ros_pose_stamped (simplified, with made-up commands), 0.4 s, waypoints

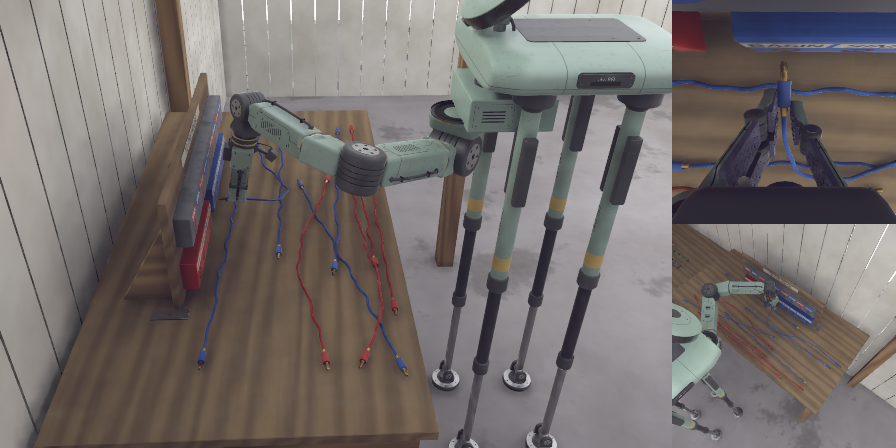R 770 -22 66, 18 0 -98, 0 -100 0, 12. Base. Camera 605 1427 938, -5 -83 -56, -100 5 1
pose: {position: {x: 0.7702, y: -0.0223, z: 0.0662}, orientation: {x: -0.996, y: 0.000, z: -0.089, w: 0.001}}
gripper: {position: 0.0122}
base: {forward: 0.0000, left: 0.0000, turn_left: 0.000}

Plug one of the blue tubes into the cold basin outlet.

pose: {position: {x: 0.7816, y: -0.0237, z: 0.0665}, orientation: {x: -0.996, y: -0.004, z: -0.088, w: -0.003}}
gripper: {position: 0.0001}
base: {forward: -0.0001, left: -0.0001, turn_left: 0.000}
